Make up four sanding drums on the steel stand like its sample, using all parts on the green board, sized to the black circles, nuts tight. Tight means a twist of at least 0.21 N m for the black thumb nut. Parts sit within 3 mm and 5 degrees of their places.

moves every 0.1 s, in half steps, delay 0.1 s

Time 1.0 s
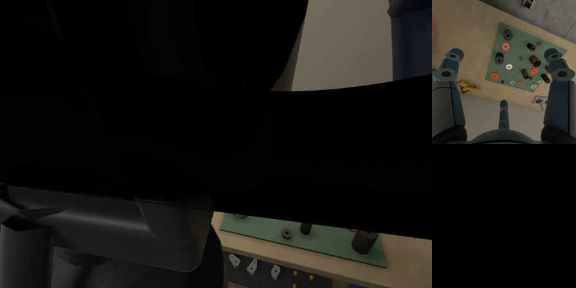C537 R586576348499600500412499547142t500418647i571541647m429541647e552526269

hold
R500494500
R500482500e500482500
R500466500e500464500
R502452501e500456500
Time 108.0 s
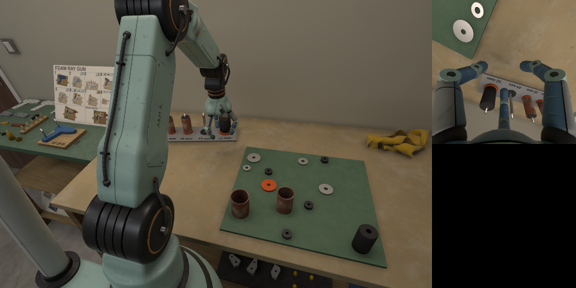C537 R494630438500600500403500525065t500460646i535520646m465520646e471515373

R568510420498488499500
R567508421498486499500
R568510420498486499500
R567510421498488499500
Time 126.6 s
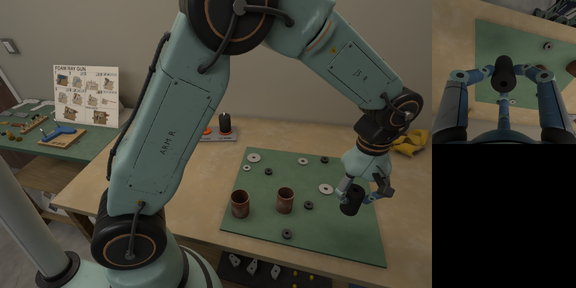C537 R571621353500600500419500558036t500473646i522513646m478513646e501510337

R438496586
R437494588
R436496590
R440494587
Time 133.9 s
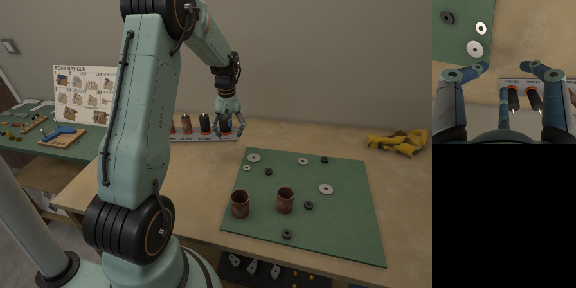C537 R502628435499600501419499558063t500461647i534520647m466520646e474515371

R553508406
R554508404
R553508406
R554508404
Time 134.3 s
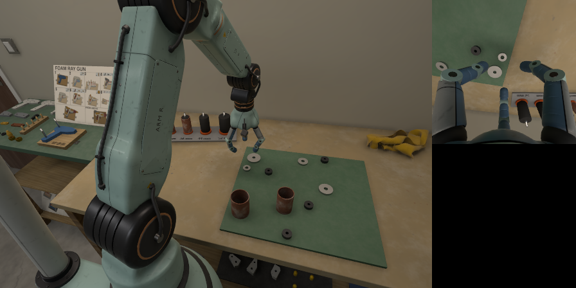C537 R514630414499600501419499558063t500461647i534520647m466520646e478509361

R554508404
R553508406
R553508406
R554508404
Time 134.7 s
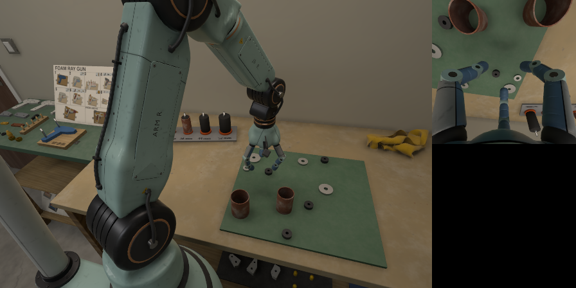C537 R526632393499600501419499558063t500461647i534520647m466520646e482506353

R550508414
R543506426
R531504446
R519504465
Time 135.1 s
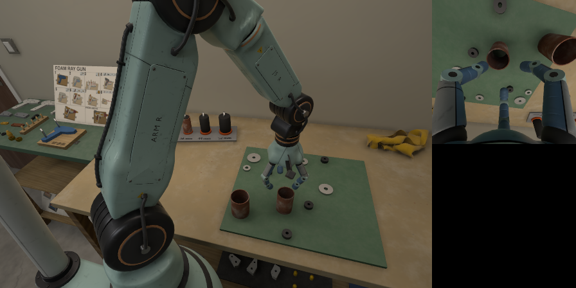C537 R536633376499600501419499558063t500461647i534520647m466520646e486506347

R510502483
hold
hold
hold
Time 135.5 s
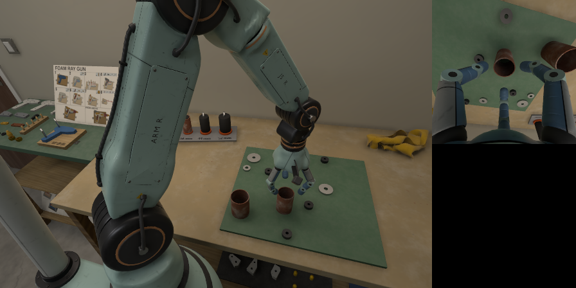C537 R538634372500600500419499558063t500461647i534520647m466520646e488506345

hold
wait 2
R500518500
R500536500
R501548503
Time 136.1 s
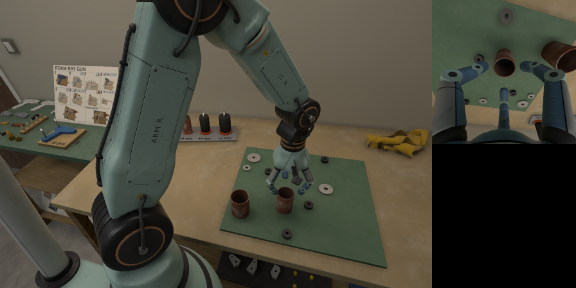C537 R538635372500600500419500558063t500461647i534520647m466520646e489506346

R499550502
R500540500
R500526500
R500512500
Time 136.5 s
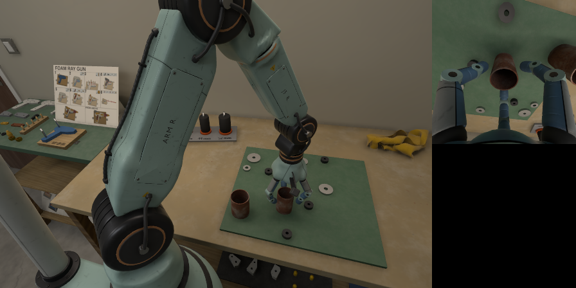C537 R538645373499600500419500558063t500461647i534520647m466520646e495511350

hold
hold
Rt500506500i496497500m504498500
hold
Rt500506500i496497500m504498500
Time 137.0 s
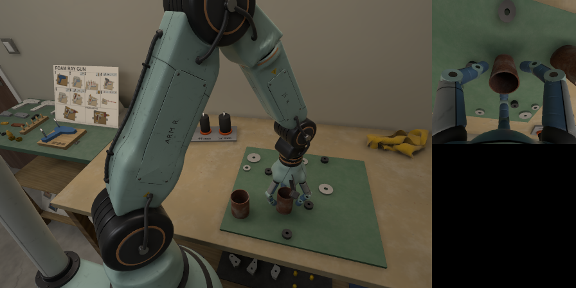C537 R538647372500600500419500558062t500462647i534520647m466519646e496511350

Rt500506500i496498500m504498500
Rt500506500i496498500m504498500
Rt500506500i496498500m504498500
Rt500506500i496498500m504497500
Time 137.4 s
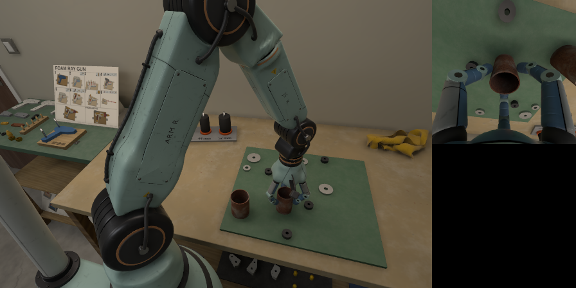C537 R538647372500600500419500558048t500470647i529517647m471517646e496511350

Rt500501500i499500500m500499500
Rt500507497i492495497m508495497
Rt500513494i484490493m516491493
Rt500517492i478487490m521488490
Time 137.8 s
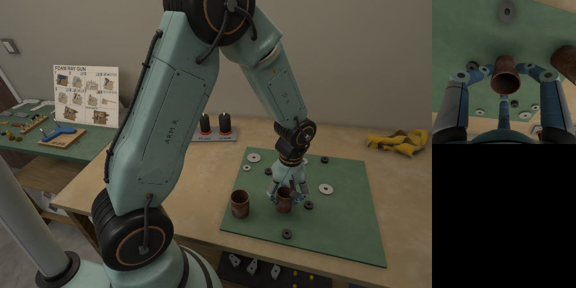C537 R538647372500600500419500558044t500473647i527516647m473516646e496511350

R500496500t500516493m520488491
R500492500t500515494
R500484500
R500472500i480488491
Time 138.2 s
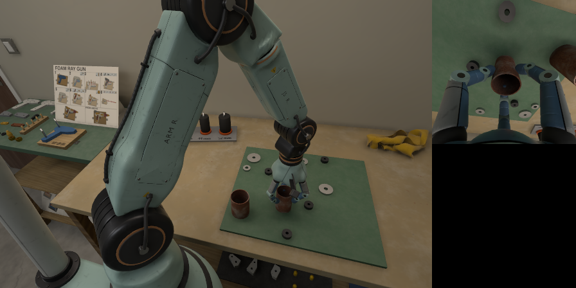C537 R538646372500600500419500558042t500474646i526516646m474515646e495511350

R500456500
R500440500
R496422507
R487414520
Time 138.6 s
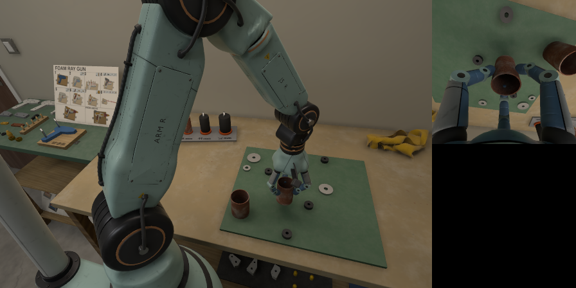C537 R538634373500600500419500558042t500474646i526516646m474515646e489507346

R471432548
R460460574
R452482590
R450490594m520489492
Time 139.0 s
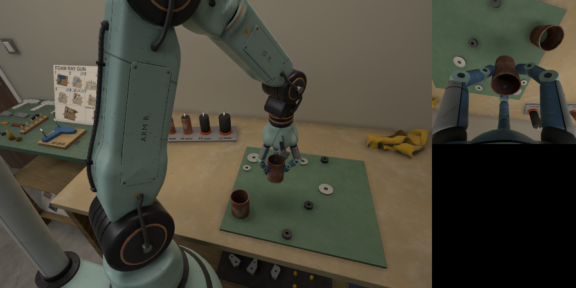C537 R531622385500600500419500558042t500474646i526516646m474515646e479502344

R447494590
R449494591
R449496591
R449498591
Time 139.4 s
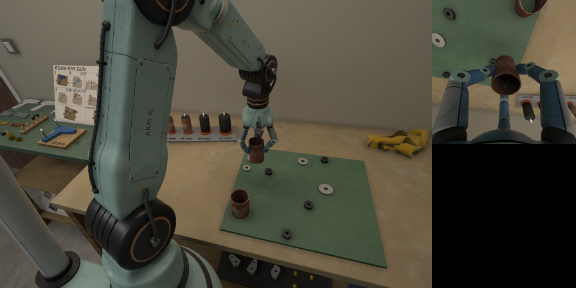C537 R520620405500600499419501558042t500474646i526516646m474516646e476504351

R449496591
R449496591
R449494591
R449494591
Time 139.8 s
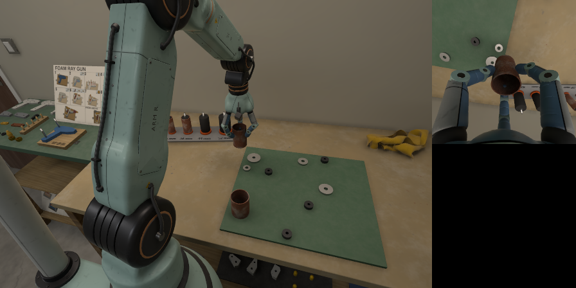C537 R508619424500600499419501558042t500474646i526516646m474516646e475507360

R449496591
R449496591
R450496589
R449494591
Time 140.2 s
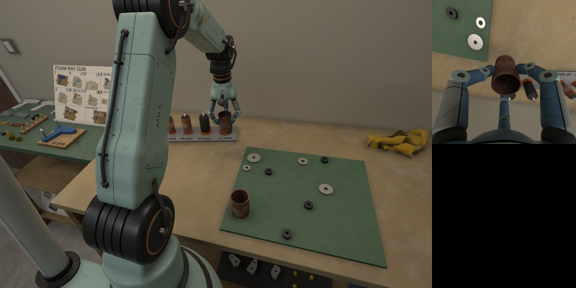C537 R496618444500600499419501558042t500474646i526516646m474516646e472513370

R448494593
R449496591
R450496589
R450496589
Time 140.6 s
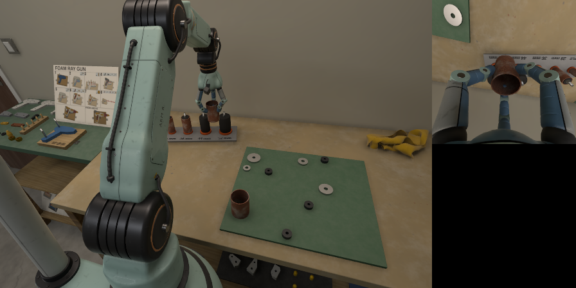C537 R485617464500600499419500558042t500474646i526516646m474516646e469523383

R455496581
R461498568
R473498549
R483498532
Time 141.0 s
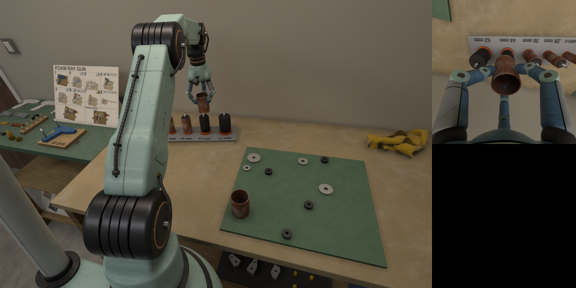C537 R475616480500600499418500558042t500474646i526516646m474516646e465537395

R491500515m520490491
hold
hold
hold
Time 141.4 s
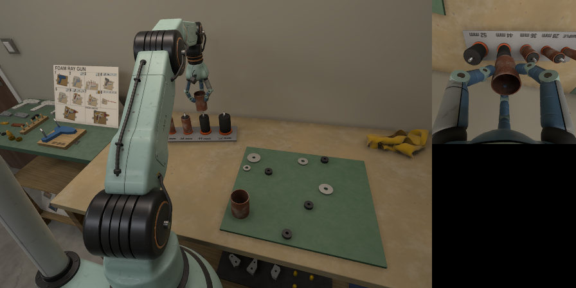C537 R473616483500600500418500558042t500474646i527515646m475516646e464541398

hold
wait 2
R503522499i478489490
R503542499
R503544499
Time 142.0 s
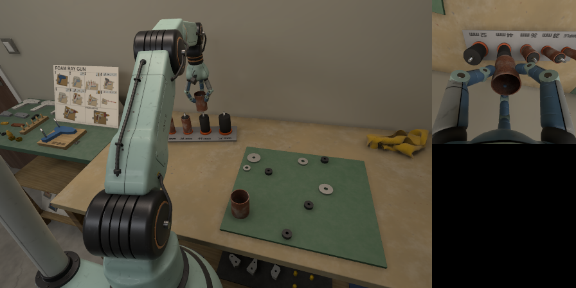C537 R473617483500600500418500558042t500474646i527515646m475516646e464541398

R503534499
R501524498
R501520498
R500528500
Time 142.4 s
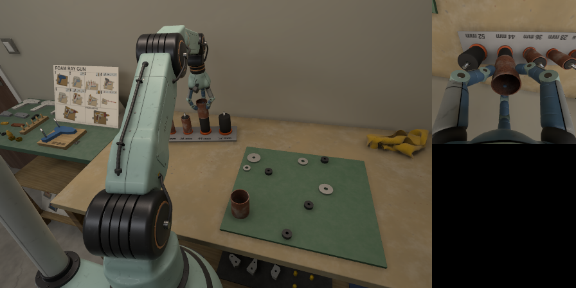C537 R474625483500600500418500558042t500475646i526516646m475516646e465543399

R500542500
R500560500
R500568500
R500556500
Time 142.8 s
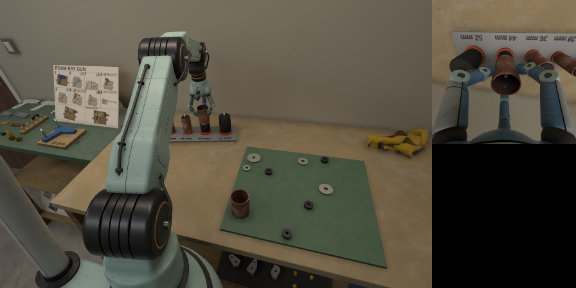C537 R474635483500600500418500558042t500475646i526516646m475516646e465546401

R500540500
R501524498
R500512500
R500506500
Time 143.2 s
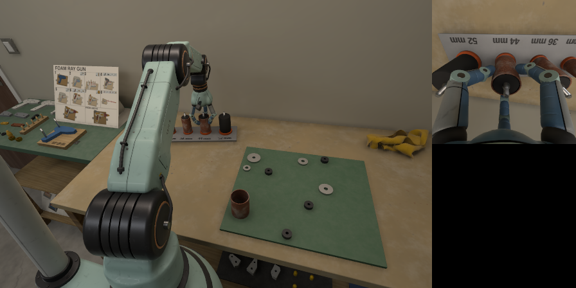C537 R474644483500600500419500558042t500475646i526516646m475516646e465550402

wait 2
R500502500t500507498i489494497m510494497
R500500500t500501500i499500500m501500500
R500498500t500498500i502501500m498501500
R500496500t500496500i503502500m497502500
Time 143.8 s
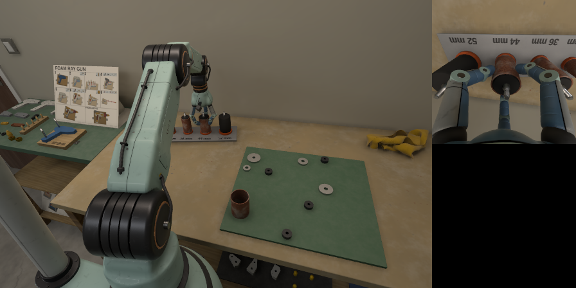C537 R474644483500600500419500558043t500474646i527516646m474516646e465550402

R500488500t500487500i509505500m491505500
R500476500t500483500i512507500m487507500
R500456500t500488500i508504500m492504500
R499440497i503501500
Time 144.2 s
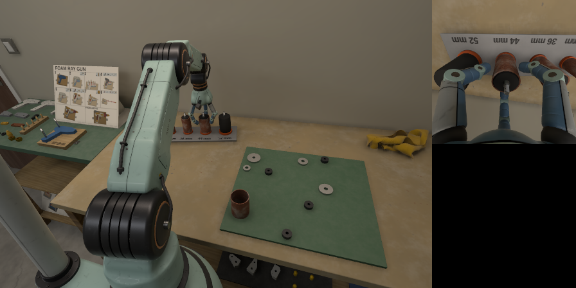C537 R474642483500600500419500558062t500462647i535520646m466521646e465549402

R505428477
R512428453
R520456425
R523488404
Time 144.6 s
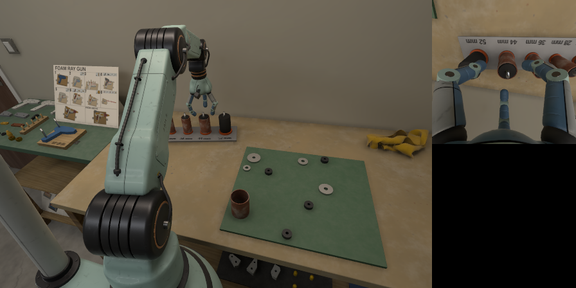C537 R475627478500600500418500558071t500457646i538522646m462522646e465538396

R527504395
R528506393
R527508395
R525510394
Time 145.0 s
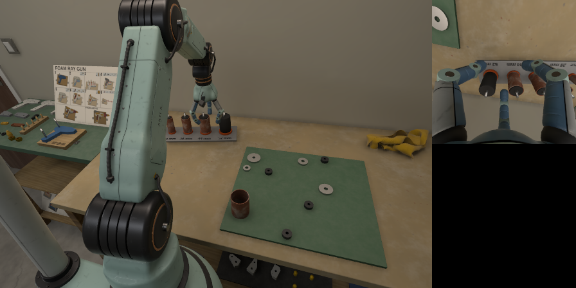C537 R481626456500600501419499558071t500457646i538522646m462522646e467521381

R525510394
R527508395
R527508395
R527510395
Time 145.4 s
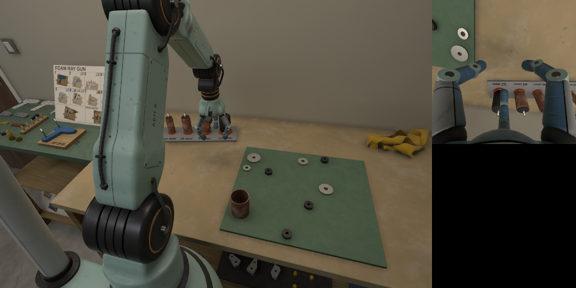C537 R488628433500600501419499558071t500457646i538522646m462522646e469511368

R526510396
R527510395
R527508395
R527508395
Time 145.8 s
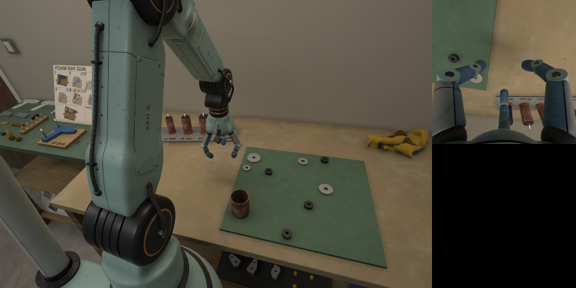C537 R494631409499600501419499558071t500457646i538522646m462522646e469504355

R525508394
R525508398
R524508407
R521508419
